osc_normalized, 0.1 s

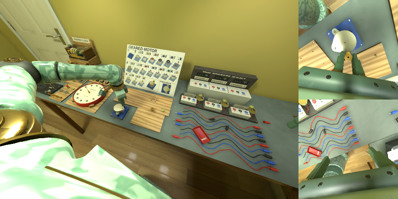R 519 -355 232, 0 0 -100, 0 -100 0, 110. L 414 383 58, -1 0 -100, 54 84 -1, 20. Base. Camera 147 39 532, 58 33 -74, 49 -87 0

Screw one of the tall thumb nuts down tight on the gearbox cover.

[0.000, 0.000, 0.000, 0.000, 0.000, 0.000, -1.00, 0.000, 0.000, 0.000, 0.006, -0.004, 0.106, 0.36, 0.000, 0.000, 0.000]
